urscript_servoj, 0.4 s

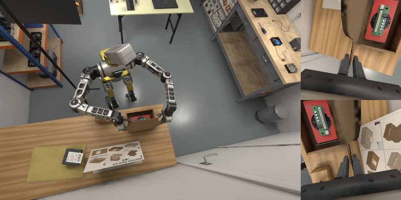R joints 104 34 -93 88 90 -79 -23, 552 -128 208, 32 12 -94, 93 -23 29, 12. L joints 95 29 -80 54 94 -84 -79, 629 190 207, 23 -25 -94, -93 23 -29, 12. Torso joints 360. Base. Camera 742 -143 1377, -26 25 -93, 42 90 13
servoj([1.8083, 0.5940, -1.6198, 1.5328, 1.5677, -1.3727, -0.4022]) # right
rq_move(228) # right
servoj([1.6608, 0.4993, -1.4019, 0.9486, 1.6399, -1.4630, -1.3815]) # left
rq_move(228) # left
set_torso([0.360])
set_base([0.000, 0.000, 0.0000])

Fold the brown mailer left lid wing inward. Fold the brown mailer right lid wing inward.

servoj([1.8009, 0.5862, -1.6038, 1.5065, 1.6285, -1.4102, -0.4240]) # right
servoj([1.6692, 0.4801, -1.4059, 0.9117, 1.6580, -1.5315, -1.3870]) # left
set_base([0.000, 0.000, 0.0003])
